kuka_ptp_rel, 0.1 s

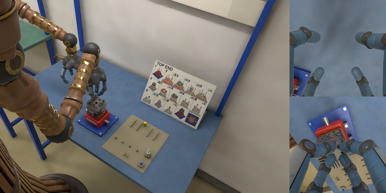R joints -36 13 -6 98 1 -111 89, 494 117 204, 0 0 -100, 68 -74 0, 18, tips 0 -19 179, 19 0 179, -1 18 179, -19 0 179. L joints 73 70 -129 103 57 -60 -42, 500 396 115, 0 0 -100, -1 100 0, 101, tips 0 60 179, 61 0 179, 0 -60 179, -60 0 179. Torso joints 691. Base. Camera 72 -745 1108, 49 52 -69, 78 -62 9

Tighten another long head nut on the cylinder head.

R: PTP_REL {A1 1.08, A2 -1.20, A3 -0.49, A4 1.60, A5 0.02, A6 -0.40, A7 -6.30}
R: GRIP(17.9)
L: GRIP(100.8)
